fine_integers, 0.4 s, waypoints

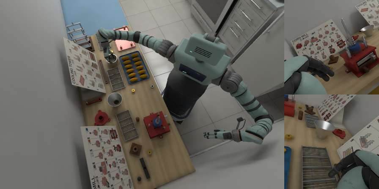R 311 -583 108, -10 40 -91, 96 27 1, 23, tips 13 14 104, 13 64 105, 6 36 62. L 437 269 182, -5 -41 -91, -75 62 -24, 63, tips 12 -2 105, 18 -77 106, 3 -77 105. Base. Camera 743 21 1047, -31 -24 -92, -55 83 -3
31056,-58256,10827,-16871,-22196,-3708,2341,1299,1420,10439,1269,6420,10524,557,3624,6194,43750,26947,18234,11658,-26232,5391,6298,1249,-158,10462,1758,-7685,10553,324,-7746,10537,0,0,0

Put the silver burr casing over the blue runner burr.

26002,-66361,8252,-18165,-21255,-3851,2311,1282,1413,10439,1264,6438,10525,558,3634,6188,43771,26934,18231,11660,-26231,5389,6310,1245,-183,10464,1752,-7753,10548,327,-7729,10536,-3,-3,1
